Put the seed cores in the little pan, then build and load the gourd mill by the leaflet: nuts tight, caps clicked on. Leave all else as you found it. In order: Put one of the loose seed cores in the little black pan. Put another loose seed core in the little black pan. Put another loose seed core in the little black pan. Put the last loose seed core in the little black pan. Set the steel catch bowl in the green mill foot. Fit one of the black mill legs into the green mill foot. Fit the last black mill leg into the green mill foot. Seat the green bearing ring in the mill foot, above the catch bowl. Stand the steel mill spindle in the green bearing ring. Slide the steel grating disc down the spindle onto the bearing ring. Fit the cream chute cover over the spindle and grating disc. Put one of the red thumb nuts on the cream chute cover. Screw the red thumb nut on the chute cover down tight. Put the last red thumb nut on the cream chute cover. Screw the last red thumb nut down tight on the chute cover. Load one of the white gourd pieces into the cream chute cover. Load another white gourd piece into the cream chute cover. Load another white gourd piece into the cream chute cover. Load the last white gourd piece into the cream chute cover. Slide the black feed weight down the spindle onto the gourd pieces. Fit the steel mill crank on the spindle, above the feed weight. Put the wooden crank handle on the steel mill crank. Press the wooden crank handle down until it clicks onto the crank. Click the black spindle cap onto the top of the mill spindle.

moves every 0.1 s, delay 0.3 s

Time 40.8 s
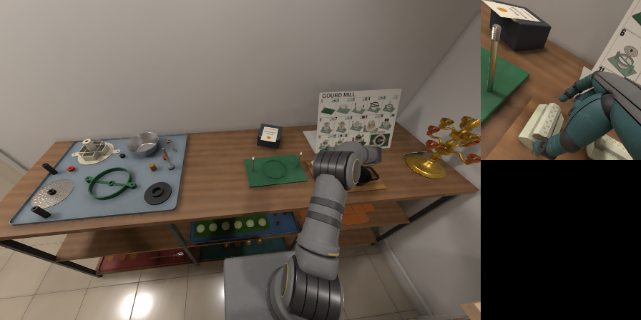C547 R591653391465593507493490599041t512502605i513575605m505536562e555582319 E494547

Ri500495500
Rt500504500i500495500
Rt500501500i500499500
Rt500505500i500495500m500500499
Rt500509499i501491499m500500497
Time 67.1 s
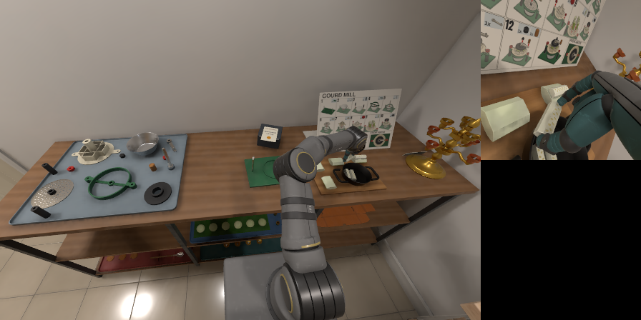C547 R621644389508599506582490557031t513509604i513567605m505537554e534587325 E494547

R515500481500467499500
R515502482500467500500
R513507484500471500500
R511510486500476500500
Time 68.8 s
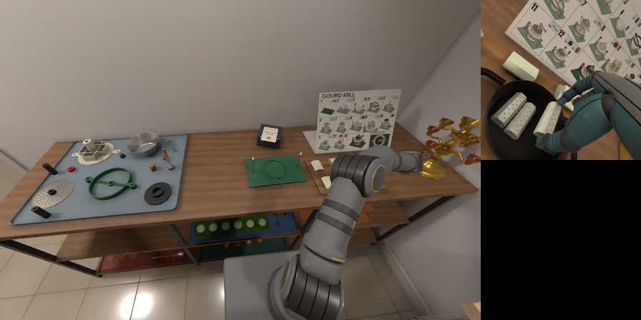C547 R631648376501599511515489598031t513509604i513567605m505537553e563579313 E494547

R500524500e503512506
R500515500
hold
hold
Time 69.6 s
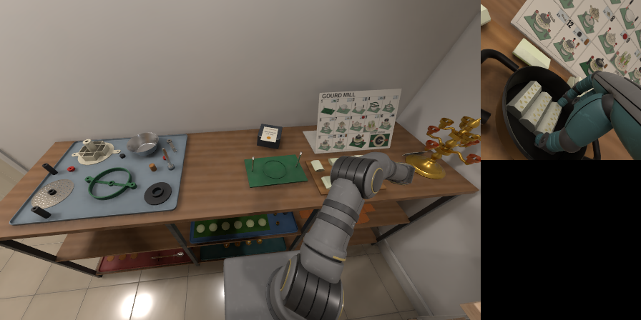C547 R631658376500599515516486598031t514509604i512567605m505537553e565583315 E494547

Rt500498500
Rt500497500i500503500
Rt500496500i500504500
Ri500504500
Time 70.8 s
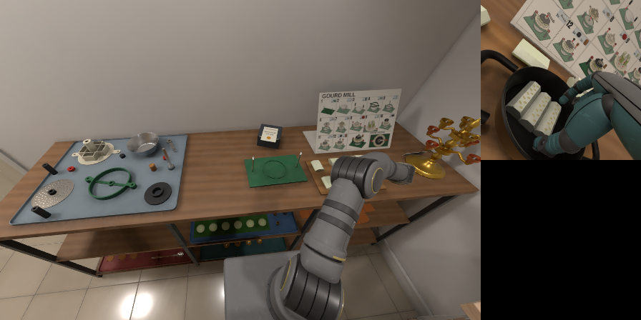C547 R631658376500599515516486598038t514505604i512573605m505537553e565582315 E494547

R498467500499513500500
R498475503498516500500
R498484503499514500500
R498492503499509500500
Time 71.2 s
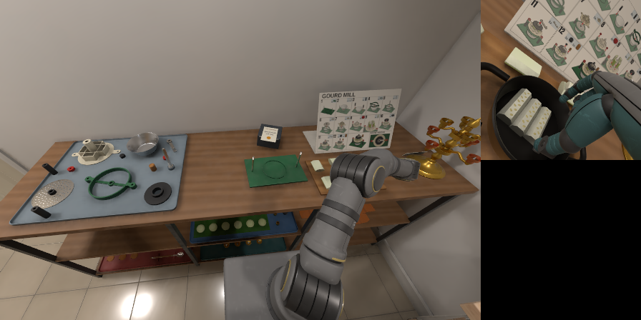C547 R631650375501599514519486597040t513503604i513576605m505536561e562578313 E494547

hold
hold
hold
R500500500
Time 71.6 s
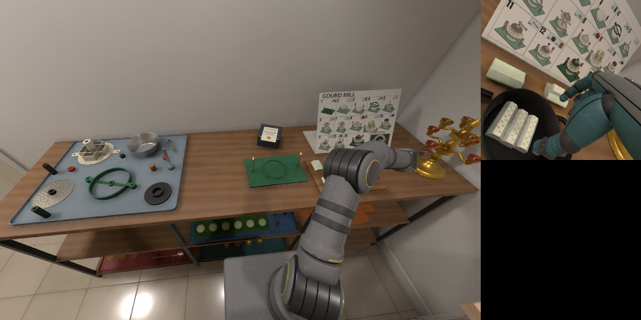C547 R630643376503599513535487593042t513502604i513577605m505537562e557574313 E494547

B505493500
B515482500
B525469501
B530462501
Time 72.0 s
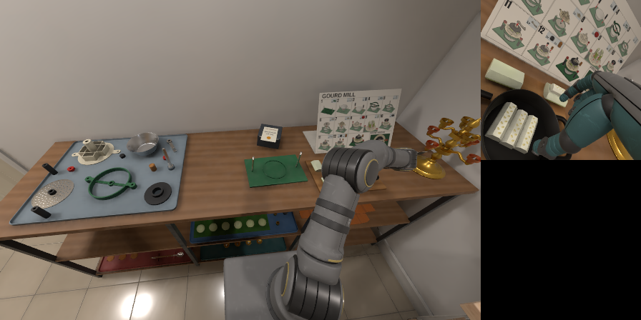C547 R630643376503599512536487593042t513502604i513577605m505537562e556574313 E494547

B530461501
B526468501
B517479501
hold
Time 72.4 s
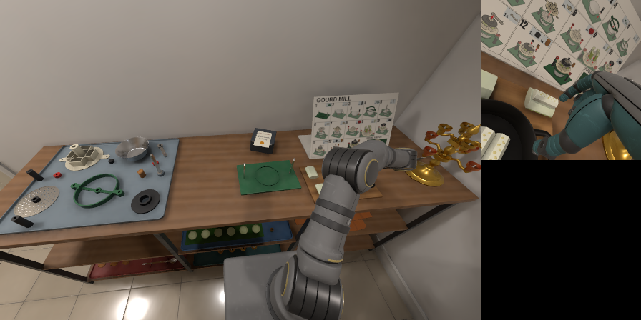C547 R630644376503599512536487593042t513502604i513577605m505537562e554574311 E494547

hold
hold
hold
hold
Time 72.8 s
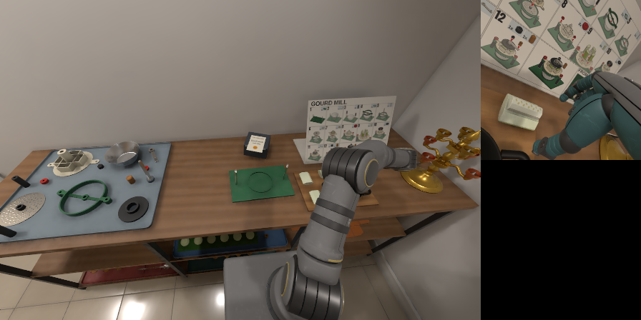C547 R630644376503599512536488593042t513502604i513577605m505537562e556574313 E494547

hold
R502501503499508500500
R504502507498517501500
R505503511497526502500
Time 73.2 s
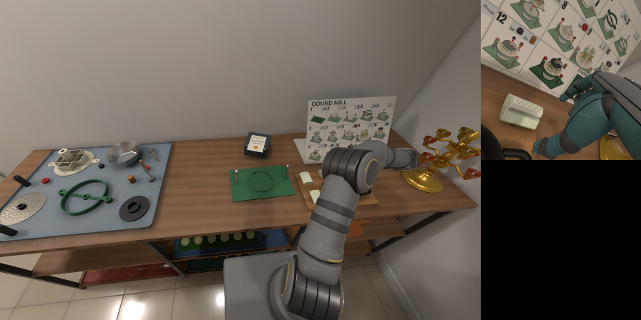C547 R630643376503599512536487593042t513502604i513577605m505537562e556574313 E494547

R505504512497532502500
R504504512497535502500
R501504512497535502500
R498504510497535502500
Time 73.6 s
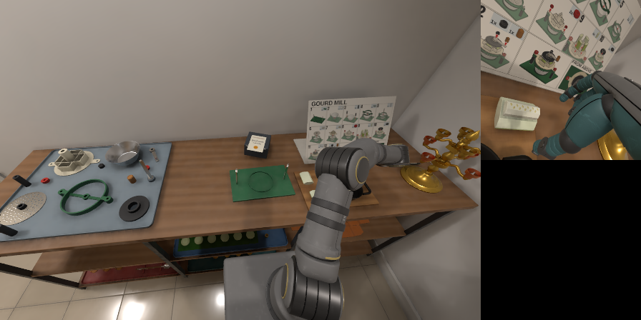C547 R632644378503600509554490584042t513502604i513577605m505537562e553575315 E494547

R494504509497536502500e474542524
R491504507498536502500
R489504507498536502500
R488504505498532502500
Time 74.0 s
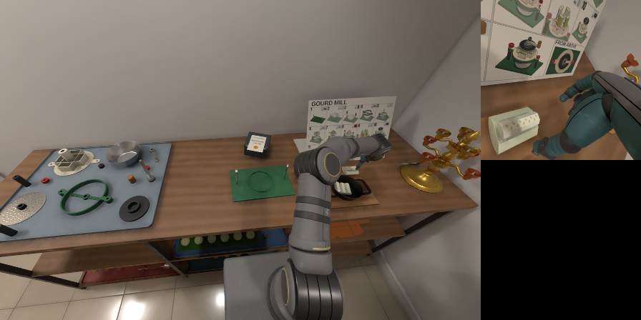C547 R632646382503600504584496555042t513502604i513577605m505537562e545584323 E494547

R489504503498528502500
R492502501499518501500
R496501500
hold
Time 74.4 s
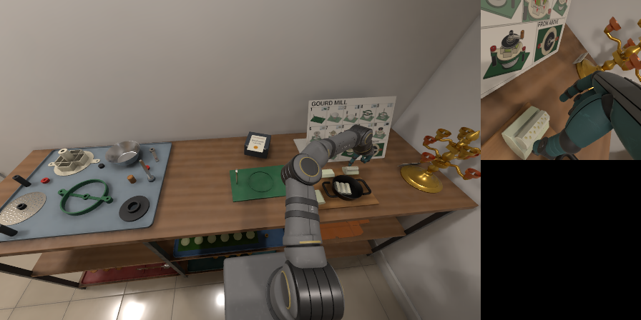C547 R628647384501600500599499517042t513502604i513577605m505537562e540597329 E494547

hold
hold
R500506500
R500513500500500501500
R500518500
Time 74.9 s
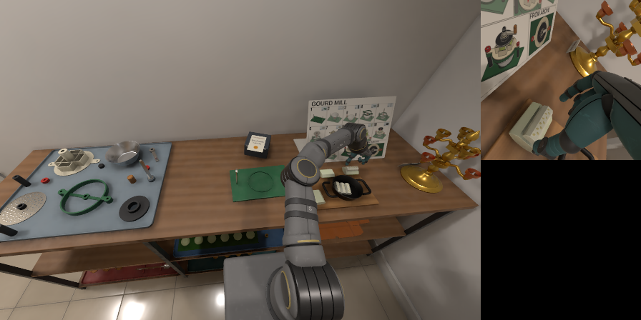C547 R627648384500600500600500506042t513502604i513577605m505537562e540601330 E494547

R500517500t500503500i500496500
R500513500t500506500i500494500
R500508500i500494500
Rt500505500i500494500
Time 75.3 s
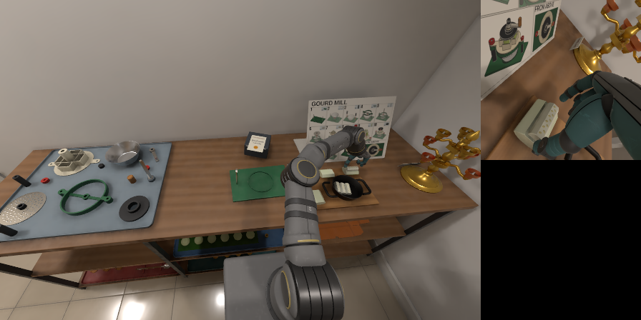C547 R627652384500600500600500506042t513502604i513577605m505537562e540602330 E494547

Rt500504500i500494500
Rt500499500i500499500
Rt500503500i500496500
Rt501508500i501492500m500500498
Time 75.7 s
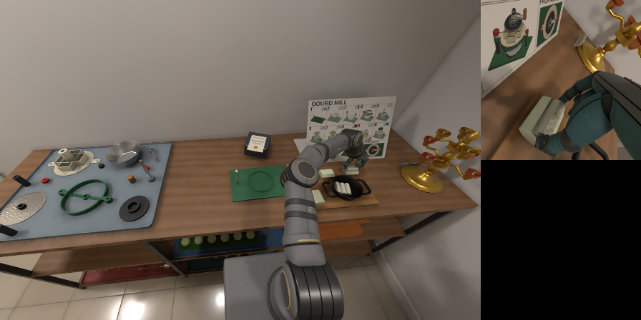C547 R627655384499600500600501506033t513508604i513570605m505537562e540603330 E494547

Rt501511499i501489499m500500497
hold
Rt501512499i501488499m500500497
Rm500500497
R500498500
R499487499500499500500m500500497
R498475498500496501500
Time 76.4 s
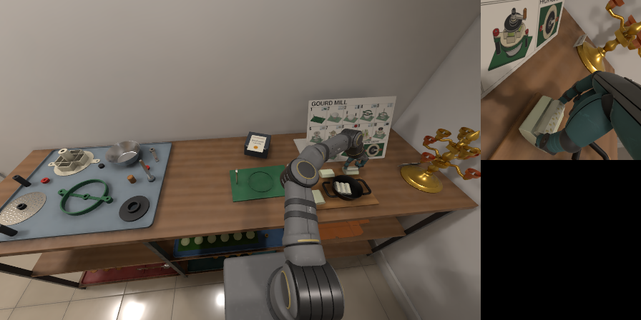C547 R627655384499600500600501506031t513509604i513568605m505537559e540603330 E494547

R495471492500487501500e487476495
R492476485500477501500m500500498
R490485479500470500500
R489492477500468500500
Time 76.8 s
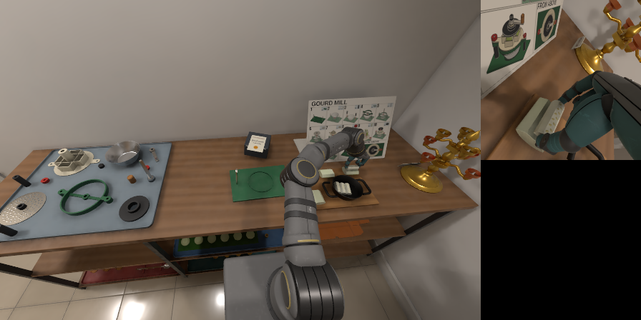C547 R626651384499600500600501507031t513509604i513567605m505537556e540601330 E494547

R489498476500467500500m500501499
R488500477500467500500e506452473
R489500477499466500500e514456471
R488500477499466500500e519461469
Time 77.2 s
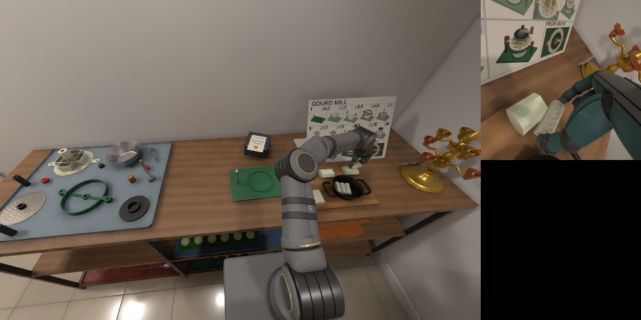C547 R623645378499600500593501537031t513509604i513567605m505537554e534588326 E494547

R489500477500466500500e522466469
R488500477500466500500
R489501478500466500500
R489503479500467500500
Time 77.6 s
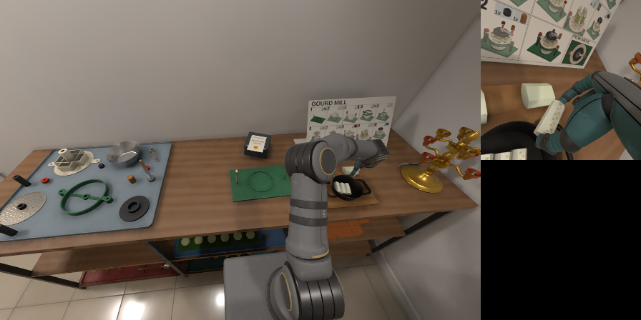C547 R619645370499600499571501570031t513509604i513567605m505538553e538572316 E494547

R490507481500470500500
R492509484500475500500
R495507490500484500500
R498504495
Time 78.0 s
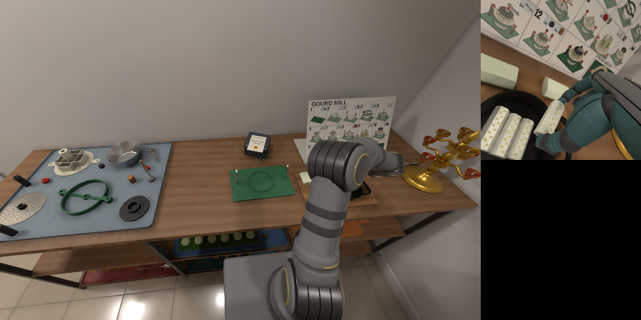C547 R615646362500600499538501592031t513509604i513567605m505538553e545564307 E494547

R499501499
hold
hold
R500501501501499501500
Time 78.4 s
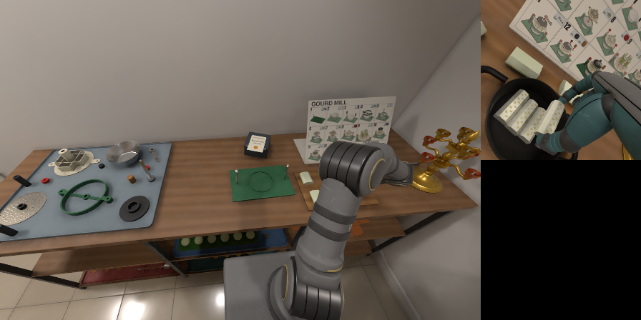C547 R613648358500600500516500599031t513509604i513567605m505538553e549563305 E494547

R500504502503499502500
R500514502
R499524501
R500528500
R500524500
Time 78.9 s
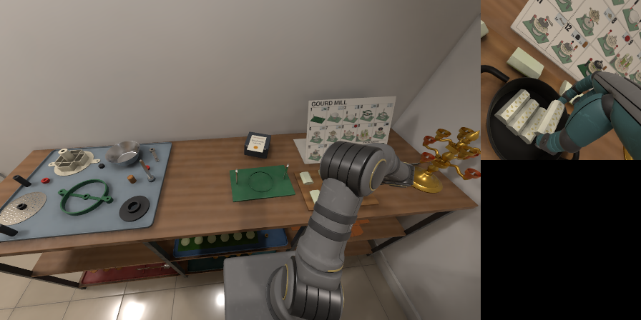C547 R613649358499600501515499599031t513509604i513567605m505538553e550564305 E494547

R500515500
hold
hold
hold
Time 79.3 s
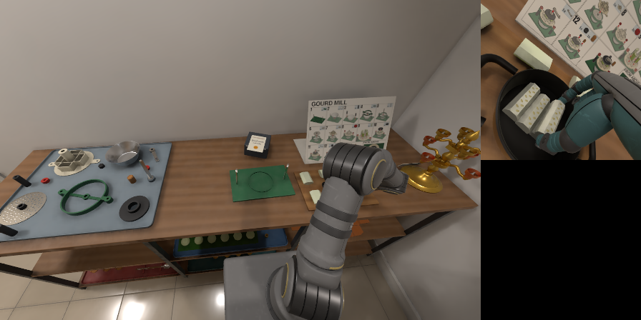C547 R613656358498600502515498599031t513509604i513567605m505538553e552567307 E494547

R500500500
R500496500
R500496500
hold
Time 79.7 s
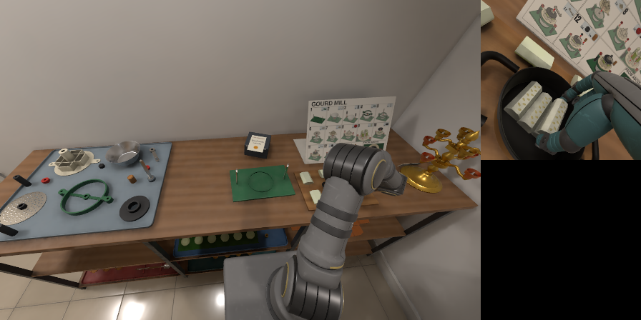C547 R613657359499600503515497599031t513509604i513567605m505538553e553567308 E494547

R500498500
hold
R500499500
hold
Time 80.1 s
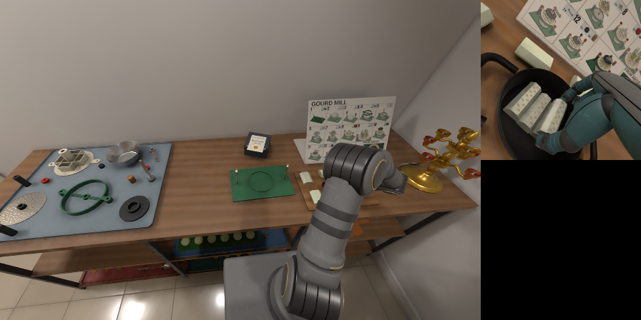C547 R613656358499600502515498599031t513509604i513567605m505538553e552566307 E494547

hold
R500501501499501502500
R501503501497502504500
R501507501
R500511500
R500511500
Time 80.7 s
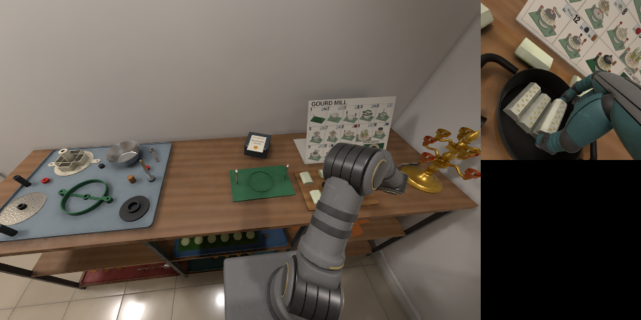C547 R613656358497600502516499599031t513509604i513567605m505538553e552566307 E494547

Re500505505
hold
hold
hold
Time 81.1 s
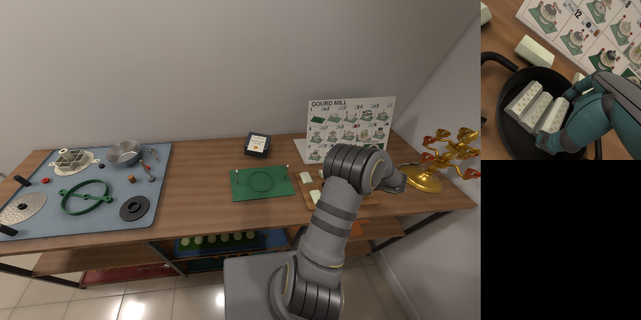C547 R613658359495600500517501599031t513509604i513568605m505538553e553568309 E494547

R499502500t500509500i500491499
R499501500t500503500i500497500
Rt500499500i500501500
R500501500t500499500
Rt500498500i500501500
Rt500498500i500502500
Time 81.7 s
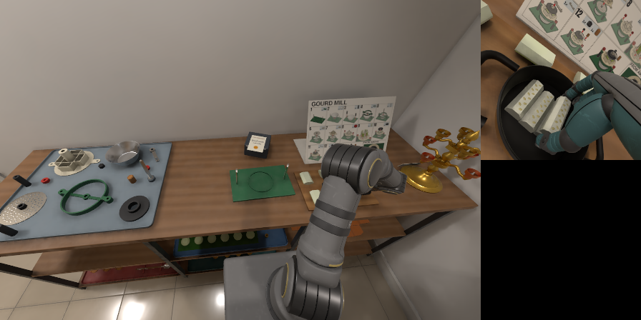C547 R613659358495600500517501599032t513508604i513568605m505538553e553569309 E494547

Rt500497500i500503500
R500499500
R499495500500500497500t500498500i500503500m500499504
R499490500501500494500t500504500i500497500m500499509
R499490500501499493500t500506500i500495500
R500492500500499495500
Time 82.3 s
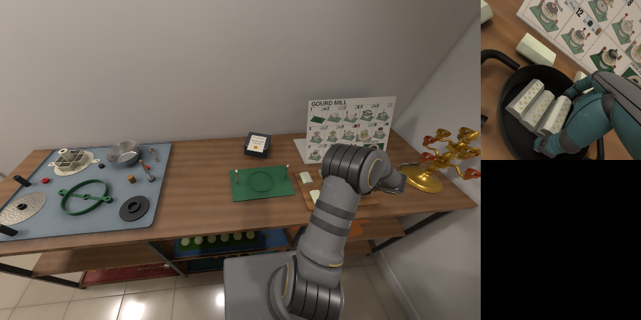C547 R613659358495600500517501599038t513505604i513572605m505538553e553569309 E494547

Rt500501500i500499500
Rt500503500i500496500
Rt500508500i500492500m500500498
Rt501512499i501489499m500500497
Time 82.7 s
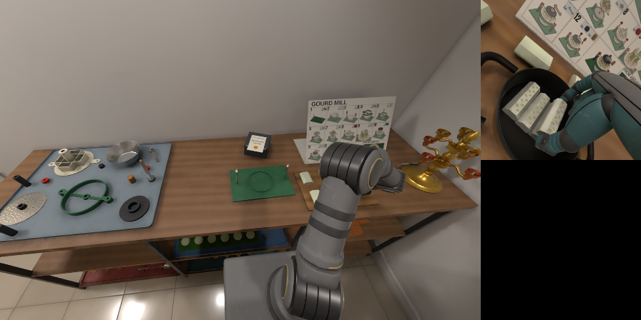C547 R613656358502600500516500599033t513508604i513570605m505537562e551566308 E494547

hold
Rt501512499i501488499m500500497
hold
Rm500500497
hold
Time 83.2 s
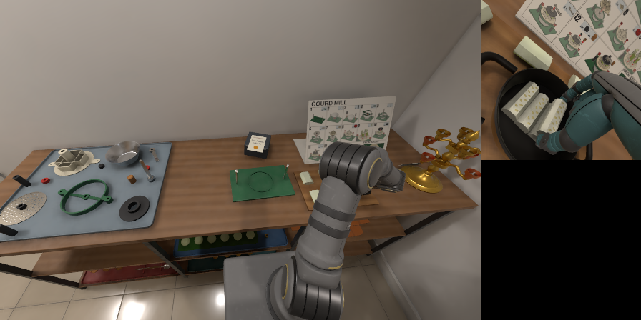C547 R613656358502600500516500599030t513509604i513568605m505537559e550566307 E494547

R500499500
R505496499m500500498
R511493497500500501500
R514497496500499502500
R513503497t500512499m500501498
R509511498500499502500
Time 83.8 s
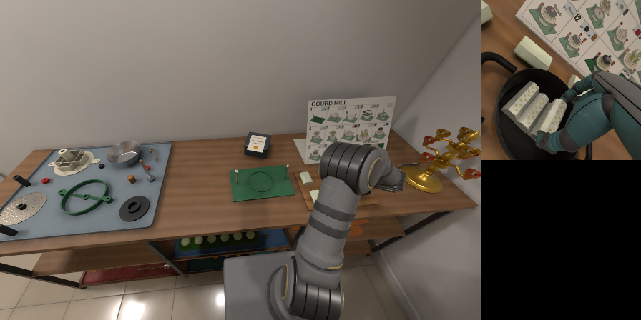C547 R613655358502600500516500599030t513509604i513568605m505537556e550566307 E494547

R504513500
R502510500
hold
hold
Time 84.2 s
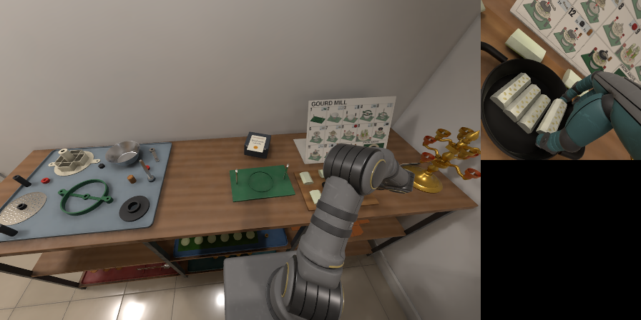C547 R618656357500600500515500599031t513509604i513568605m505538553e554568308 E494547

hold
R499501500501501500500
R499502500503501501500t501509499i501491499
Rt500503500i500497500
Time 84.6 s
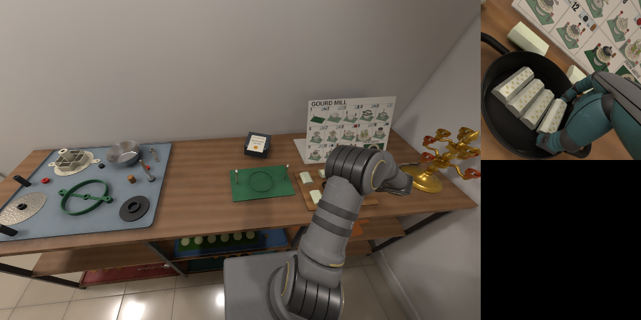C547 R618658357500600500515500599031t512509604i513568606m505538553e555569309 E494547

R500501500t500499500i500501500
Rt500499500i500501500
Rt500498500i500502500
Rt500498500i500502500
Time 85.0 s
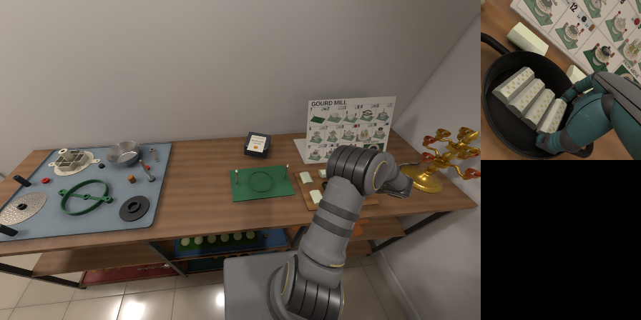C547 R618659357499600502516498599032t513509604i513569606m505538553e556569309 E494547

Rt500497500i500502500
hold
Rt500497500
hold
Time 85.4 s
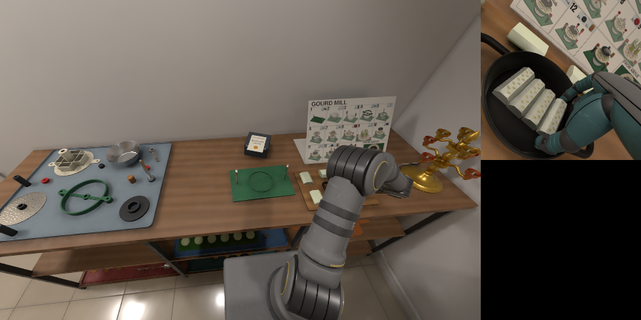C547 R618659357499600502516498599035t513507605i513571606m505538553e556569309 E494547

hold
R500486500t499498500
R500472499
R500461499
R500462499t500501500m500499504
R501473500m500500505
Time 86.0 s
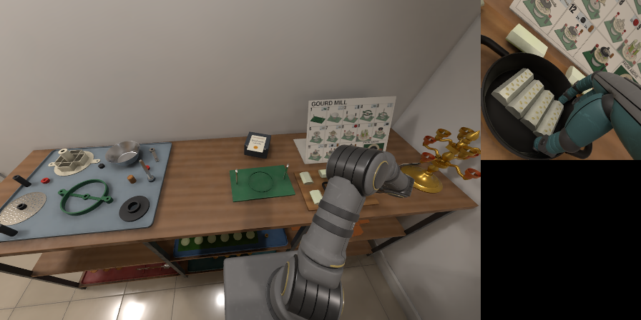C547 R618657357499600502516498599038t513505605i513572606m505538553e555569309 E494547

Rm500500505
Rt500501500m500500505
R500499501m500499504
Rm500499504
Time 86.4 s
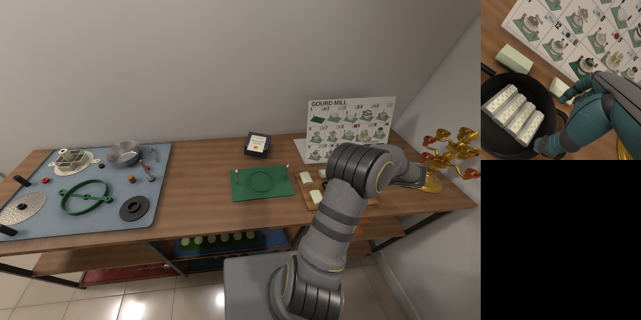C547 R618645357499600503516498599037t513505605i513572606m505537557e552564305 E494547

hold
B500503500
B500508500
B500515500
B500521500
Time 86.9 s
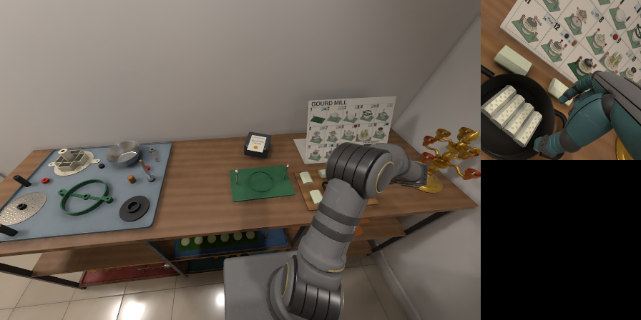C547 R618645357499600502516498599036t513505605i513572606m505536562e552564304 E494547

B500527500
B500533500
B500539501
B500544501
